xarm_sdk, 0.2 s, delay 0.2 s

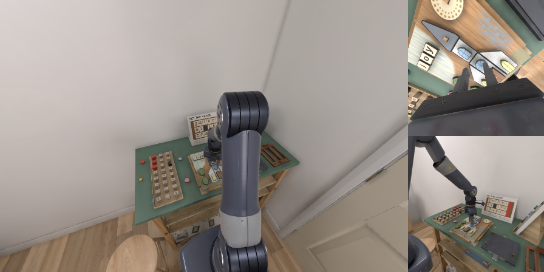R 455 -100 68, 0 0 -100, -59 -81 1, 34. Base. Camera 20 123 702, 71 -26 -65, -35 -94 0
arm.set_servo_cartesian([454.9, -100.0, 68.2, 179.6, 0.0, -36.2])
arm.set_gripper_position(263)
base.move(0.0, 0.0, 0.0)

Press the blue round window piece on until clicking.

arm.set_servo_cartesian([461.1, -92.3, 49.2, 179.6, 0.0, -36.2])
base.move(0.2, -0.2, 0.0)
